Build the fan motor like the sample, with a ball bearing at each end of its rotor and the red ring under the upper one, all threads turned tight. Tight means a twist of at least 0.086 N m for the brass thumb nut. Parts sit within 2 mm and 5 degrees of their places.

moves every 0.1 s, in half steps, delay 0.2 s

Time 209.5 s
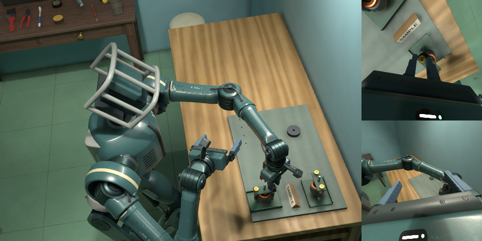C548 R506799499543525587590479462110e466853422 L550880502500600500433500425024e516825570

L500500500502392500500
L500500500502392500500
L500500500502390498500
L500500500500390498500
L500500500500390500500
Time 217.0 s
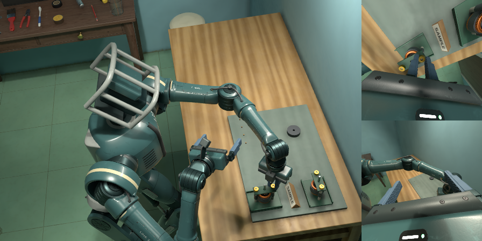C548 R506799499543525587590479462110e466853422 L550880502499600500575501434017e516826570

L502500498498610500500
L502500498498608500500
L502500498498608500500
L502498500498610500500
L502498500498610500500
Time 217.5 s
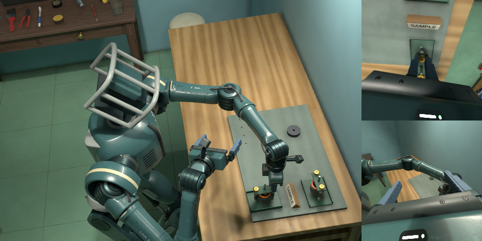C548 R506799499543525587590479462110e466853422 L550880502499600501494500400017e516825569

L502498500498610500500
L502498500498608500500
L502498500498608500500
L502498500498610500500
L502498500498610500500
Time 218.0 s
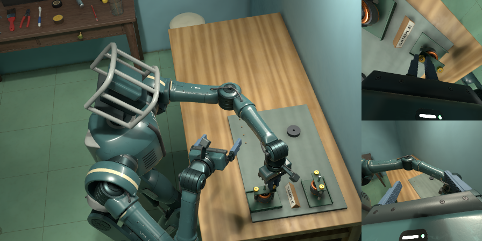C548 R506799499543525587590479462110e466853422 L550880502500600501408500461017e516825570

L502498500498610500500
L502498500498608500500
L502498500500608500500
L502498500500610500500
L502498500500610500500
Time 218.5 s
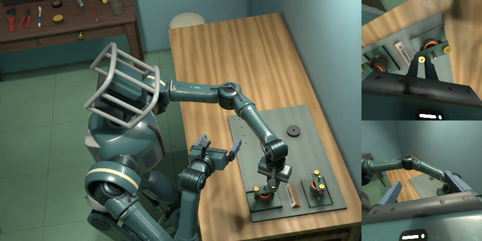C548 R506799499543525587590479462110e466853422 L550880502500600500417500556017e516825570

L502498500498608500500
L502498500498608500500
L502498498500610500500
L502498498500610500500
L502498498498610500500
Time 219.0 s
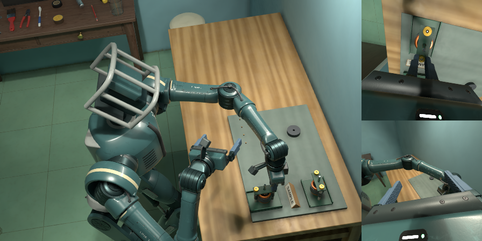C548 R506799499543525587590479462110e466853422 L550880502500600500503500600017e516825570

L502498498498602500500
L502498498498564500500
L502498498500524500500
hold
hold
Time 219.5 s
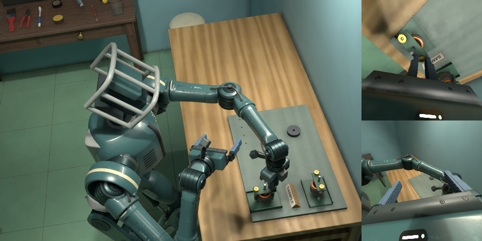C548 R506799499543525587590479462110e466853422 L550880502499600500573500569017e516825570

L500500500500500500500
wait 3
L502500498500496500510
L502498498498488498507
L502498500498452498500
L500500502500414500500
L500500500500394500500
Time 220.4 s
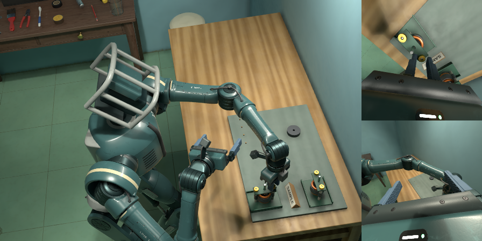C548 R506799499543525587590479462110e466853422 L550880502500600500571500570024e516825570

L500500498502390500500
L500500500502390500500
L498500500500392500500
L500500500500390500500
L500500500500390500500
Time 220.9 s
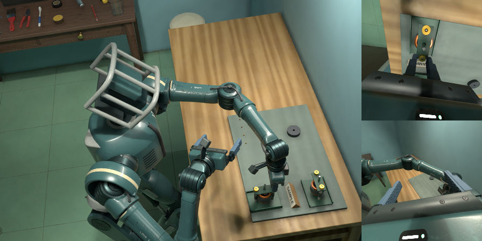C548 R506799499543525587590479462110e466853422 L550880502500600500489500599024e516825570

L500500500502390500500
L500500500502392500500
L500500500500392500500
L500500500500390498500
L500500500502390498500
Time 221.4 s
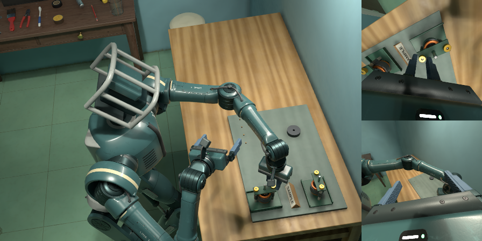C548 R506799499543525587590479462110e466853422 L550880502500600500410500544024e516825570

L500500500502392500500
L500500500500392500500
L500500500500390500500
L500500500500390500500
L498500500500390500500
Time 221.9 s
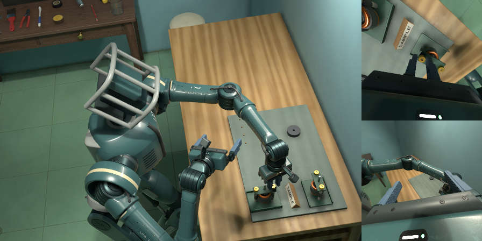C548 R506799499543525587590479462110e466853422 L550880502500600500414500448024e516825570

L500500500502390500500
L500500500502390500500
L500500500502392500500
L500500500500392498500
L500500500500390498500
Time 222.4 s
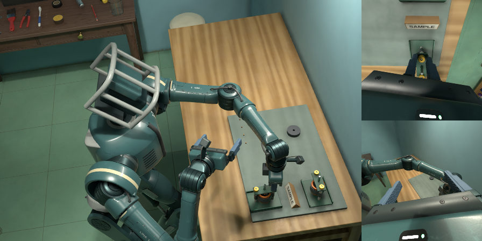C548 R506799499543525587590479462110e466853422 L550880502500600500498500400024e516825569

L500500500500390500500
L500500500502390500500
L500500500502400500486
L500500500500438500500
L500500500500486500500
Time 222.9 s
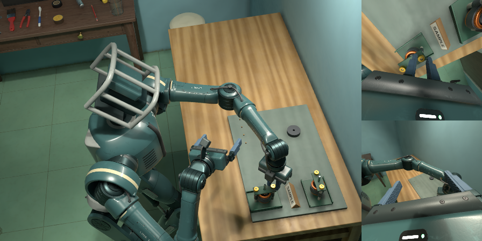C548 R506799499543525587590479462110e466853422 L550880502500600500583500445024e516826570

L502500500500544500500
L502500500500586500500
L502500500498606500500
L502500500498610500500
L502500500498612500500
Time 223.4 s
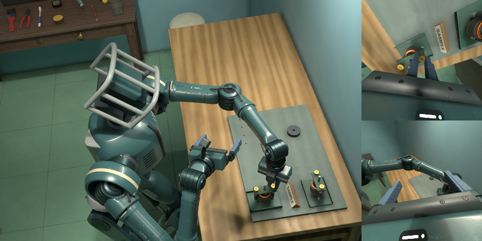C548 R506799499543525587590479462110e466853422 L550880502500600500581501441017e516826570

L502500500500612500500
L502500500500612500500
L502500498498610500500
L502500500498608500500
L502500500498610500500
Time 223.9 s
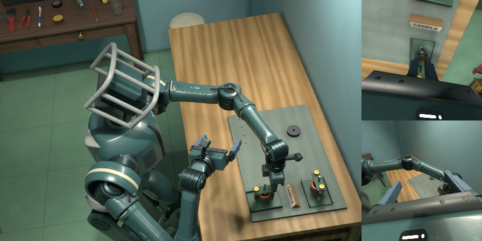C548 R506799499543525587590479462110e466853422 L550880502500600501493501400016e516825570

L500500500498610500500
L500500500498608500500
L502500500500608500500
L502500500500610500500
L502500500498610500500
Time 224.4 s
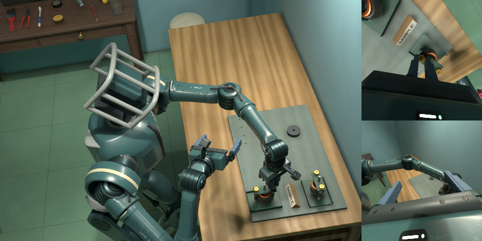C548 R506799499543525587590479462110e466853422 L550880502500600500412500452016e516825570

L502500500498610500500
L502500500500608500500
L502500500500608500500
L502500500500610500500
L502500500498602500500
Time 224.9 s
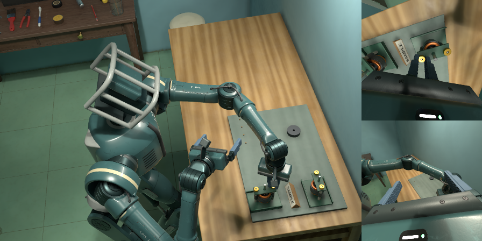C548 R506799499543525587590479462110e466853422 L550880502500600500408500539016e516825570

L502500500500564500500
L502500500500524500500
hold
hold
L502500500500496500510
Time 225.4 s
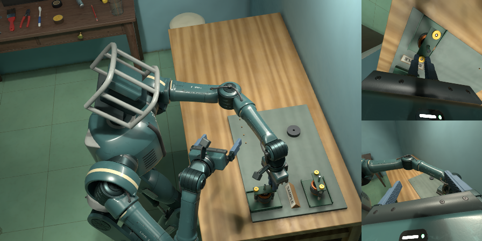C548 R506799499543525587590479462110e466853422 L550880502500600500463500593016e516825570

L502500500500488500508
L500500498500452500500
L500500498500414500500
L500500500500394500500
L500500500502390500500
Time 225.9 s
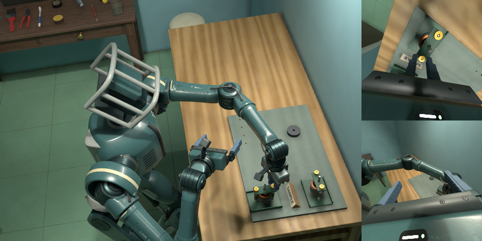C548 R506799499543525587590479462110e466853422 L550880502500600500450500586024e516825570

L500500500502390500500
L500500500500392500500
L500500502500392498500
L500500500502392500500
L500500500502390500500
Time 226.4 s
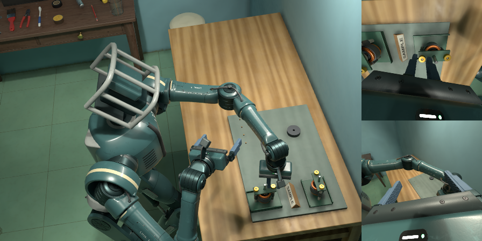C548 R506799499543525587590479462110e466853422 L550880502500600500401500516024e516825570

L498500500500390500500
L500500500500390498500
L500500500500392500500
L500500500500392500500
L500500500502392500500
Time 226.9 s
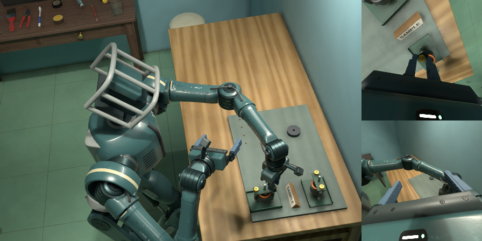C548 R506799499543525587590479462110e466853422 L550880502500600500441500419024e516825570

L500500500502390500500
L500500500502390500500
L500500500500392500500
L500500500500392500500
L500500500502390500500
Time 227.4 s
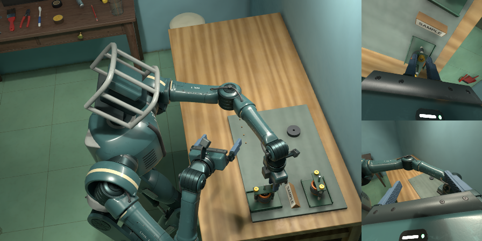C548 R506799499543525587590479462110e466853422 L550880502500600500537500407024e516825570

L500500500502398500486
L500500500500438500500
L500500500500486500500
L502500500500542500500
L502500500500586500500
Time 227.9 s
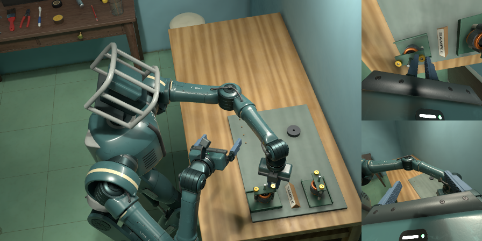C548 R506799499543525587590479462110e466853422 L550880502499600500594501467016e516826570

L502500500498608500500
L502500500498612500500
L502500500498610500500
L502500500498610498500
L502500500498612498500
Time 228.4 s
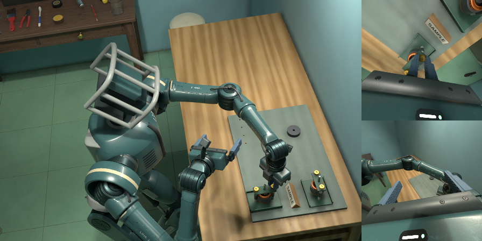C548 R506799499543525587590479462110e466853422 L550880502499600500551501414016e516825570

L502500500498612500500
L502500500498610500500
L502500498498608500500
L502500498498608500500
L502500498498610500500
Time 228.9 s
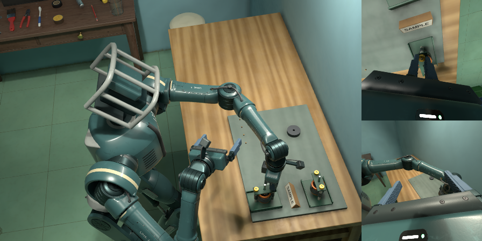C548 R506799499543525587590479462110e466853422 L550880502500600500463500407016e516825570

L502500498498610500500
L502500498498610500500
L502500498498610500500
L502500498498610500500
L502500498498608500500
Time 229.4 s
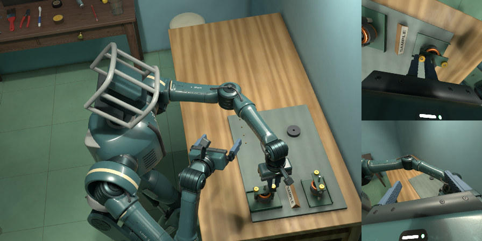C548 R506799499543525587590479462110e466853422 L550880502500600501400500491016e516825570

L502500498498608500500
L502500498498610500500
L502500498498604500500
L502500498500566500500
hold
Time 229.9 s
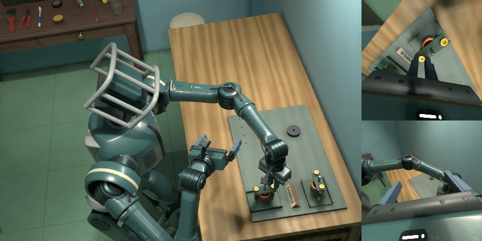C548 R506799499543525587590479462110e466853422 L550880502500600500438500579016e516825570

L500500498
hold
L500500498500502500510
L500498498500502500508
hold
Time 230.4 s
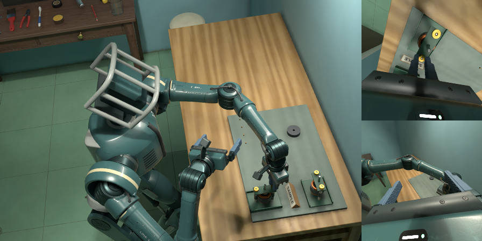C548 R506799499543525587590479462110e466853422 L550880502500600500463500593017e516825570

hold
hold
hold
L500472502
L498444508498500500540
L495424530498500500540
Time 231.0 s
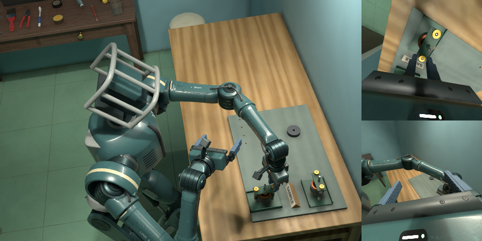C548 R506799499543525587590479462110e466853422 L550879502500600500464500593025e516824570

L493422554500498500540
L492422570500498500540
L490428572500500502532
L493442560
L493460542
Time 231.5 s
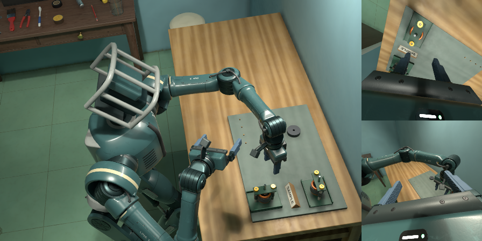C548 R506799499543525587590479462110e466853422 L549859514501600500463501593061e517816581

L497480522
L500492508
hold
hold
hold
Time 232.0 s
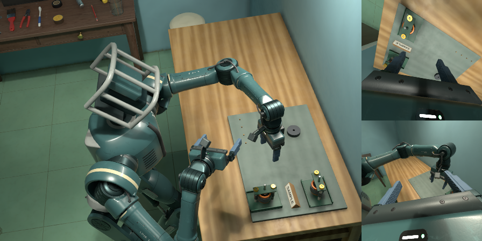C548 R506799499543525587590479462110e466853422 L548852522500600500464500593080e516812589

hold
hold
hold
hold
hold
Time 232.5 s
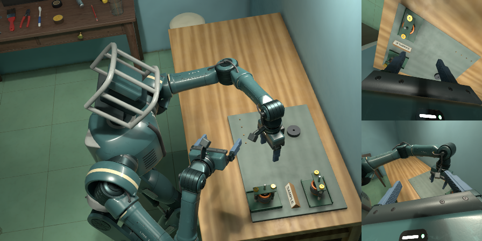C548 R506799499543525587590479462110e466853422 L548852522500600500464500593080e516812589

hold
hold
hold
hold
hold
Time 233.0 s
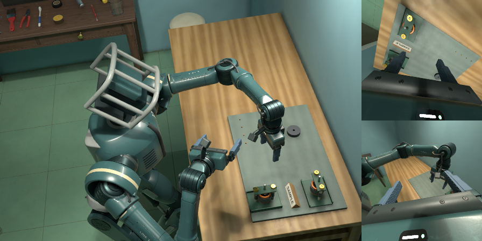C548 R506799499543525587590479462110e466853422 L548852522500600500464500593080e516812589

done
